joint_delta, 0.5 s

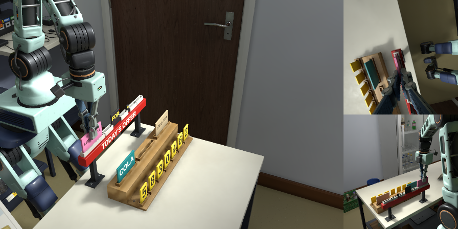R joints 2 10 -28 109 5 62 58, 398 -187 182, 0 0 -100, -100 0 0, 4. Torso joints 331. Camera 933 -853 783, -33 77 -55, 92 40 1

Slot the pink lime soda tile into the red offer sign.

R500500500503500497500510
